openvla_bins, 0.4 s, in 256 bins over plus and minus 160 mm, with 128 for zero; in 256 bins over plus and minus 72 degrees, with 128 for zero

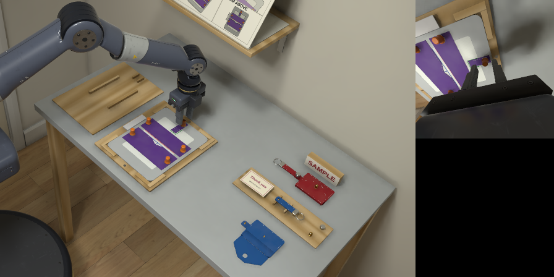R -72 -66 1658, -13 68 73, 67 -48 56, 34. Base. Camera 1212, 13 -68 -73

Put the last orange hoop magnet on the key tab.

117 106 76 128 128 128 203 128 128 128
